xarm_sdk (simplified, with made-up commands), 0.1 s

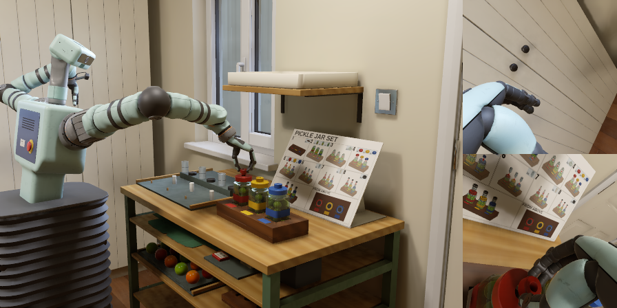R 502 -499 172, 0 0 -100, 69 -72 0, 18, tips 13 24 104, 20 54 105, 6 54 105. L 305 467 346, 0 -1 -100, -41 -91 1, 81, tips 13 10 103, 18 -89 104, 3 -90 105. Base. Camera -505 -1668 525, 62 76 -19, 77 -63 -1
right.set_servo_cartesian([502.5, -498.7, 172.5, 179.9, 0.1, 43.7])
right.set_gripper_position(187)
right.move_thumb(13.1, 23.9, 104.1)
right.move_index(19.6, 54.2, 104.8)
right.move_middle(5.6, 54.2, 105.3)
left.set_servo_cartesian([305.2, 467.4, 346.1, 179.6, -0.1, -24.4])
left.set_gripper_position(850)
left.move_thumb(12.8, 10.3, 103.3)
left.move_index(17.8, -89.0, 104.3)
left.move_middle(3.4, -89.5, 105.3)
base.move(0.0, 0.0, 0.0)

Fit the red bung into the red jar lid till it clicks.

right.set_servo_cartesian([502.7, -498.2, 168.9, 179.9, 0.1, 43.7])
right.set_gripper_position(29)
right.move_thumb(13.3, 34.4, 102.0)
right.move_index(18.9, 50.1, 103.6)
right.move_middle(5.3, 48.2, 103.2)
left.set_servo_cartesian([305.1, 467.4, 346.1, 179.6, -0.1, -24.4])
base.move(-0.1, 0.0, 0.0)
